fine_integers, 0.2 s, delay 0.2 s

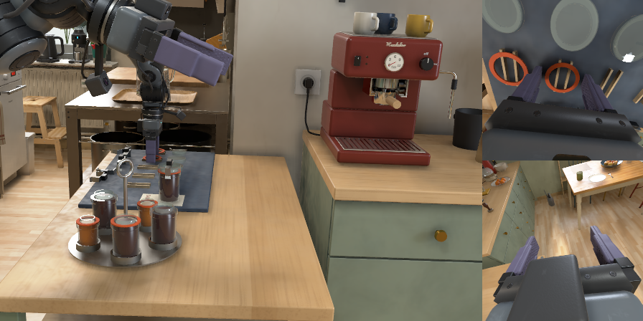R 526 -291 1228, 93 -9 -36, -10 -100 1, 94. L 309 700 829, -1 -1 -100, 0 -100 1, 70. Base. Camera 544 -961 1302, 3 96 -28, 100 -1 4
52638,-29093,122761,25393,-1198,17425,9400,30921,69972,82911,31343,69,-136,6995,0,0,0

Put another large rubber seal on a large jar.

52632,-29100,122754,25395,-1198,17425,9400,30903,69944,82879,31365,65,-64,2995,1,-1,-1
